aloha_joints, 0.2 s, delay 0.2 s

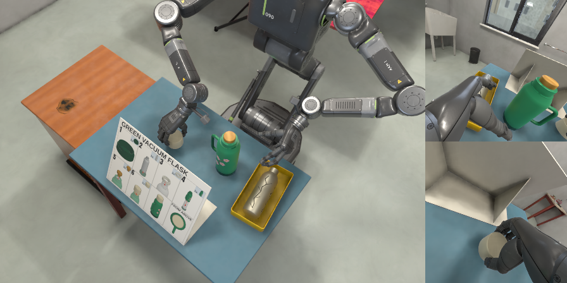R joints 76 21 -101 81 39 -72 96, 569 -100 805, 0 0 -100, 94 -35 0, 55, tips 17 12 125, 21 82 125, 3 83 125, -12 75 122, -28 77 109. L joints 44 69 -82 128 164 53 -21, 439 208 885, 52 -63 -57, -77 -63 0, 96, tips 15 13 123, 23 -104 125, 6 -106 125, -10 -40 66, -22 -40 59. Torso joints 308. Base. Camera 1032 419 1926, -42 -30 -86, -62 79 2
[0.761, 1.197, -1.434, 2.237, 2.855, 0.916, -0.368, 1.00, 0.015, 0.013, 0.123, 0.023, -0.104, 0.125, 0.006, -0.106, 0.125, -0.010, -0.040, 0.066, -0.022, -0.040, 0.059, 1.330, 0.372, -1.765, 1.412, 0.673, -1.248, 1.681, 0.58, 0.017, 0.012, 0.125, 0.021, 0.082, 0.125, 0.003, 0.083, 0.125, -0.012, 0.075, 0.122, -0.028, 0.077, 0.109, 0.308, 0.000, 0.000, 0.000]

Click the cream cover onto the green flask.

[0.759, 1.196, -1.435, 2.235, 2.852, 0.916, -0.366, 1.00, 0.015, 0.013, 0.123, 0.024, -0.106, 0.124, 0.007, -0.106, 0.125, -0.010, -0.040, 0.065, -0.021, -0.040, 0.059, 1.443, 0.295, -1.716, 1.481, 0.780, -1.417, 1.684, 0.42, 0.019, 0.056, 0.111, 0.020, 0.055, 0.120, 0.004, 0.067, 0.122, -0.012, 0.071, 0.121, -0.028, 0.077, 0.109, 0.309, 0.000, 0.000, 0.000]
